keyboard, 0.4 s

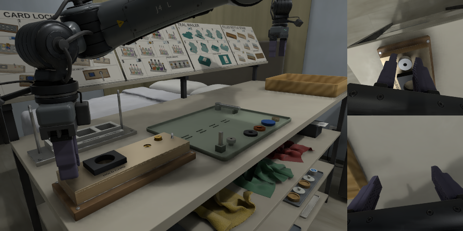R 494 49 1113, 0 100 0, -73 0 -69, 94. L -194 200 362, -1 100 0, -32 0 95, 32. Base. Camera 271, -1 29 96, 100 3 0

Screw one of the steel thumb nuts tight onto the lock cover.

L> x17
